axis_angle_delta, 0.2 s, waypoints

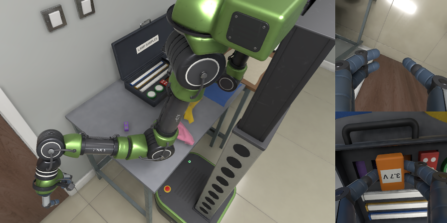R 442 -256 868, 0 0 -100, 0 100 0, 34, tips 0 -26 145, 12 26 146, -12 26 146. L 302 609 960, 0 0 -100, -34 94 0, 37, tips 0 28 146, 12 -26 147, -12 -26 147. Base. Camera -123 614 1761, 36 -52 -77, -78 -62 5

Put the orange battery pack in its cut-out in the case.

right position: -2.1 -2.9 -0.3; rotation: -0.21 0.11 0.97 0.1; gripper: 1.9; thumb: 0.0 1.8 -0.6; index: 0.0 -1.6 -0.5; middle: 0.0 -1.4 -0.5
left position: 0.0 0.0 0.0; rotation: -0.24 -0.11 -0.96 0.2; gripper: 3.8; thumb: 0.0 0.1 0.0; index: 0.0 0.1 0.0; middle: 0.0 0.1 0.0
base: 0.0 0.0 0.0
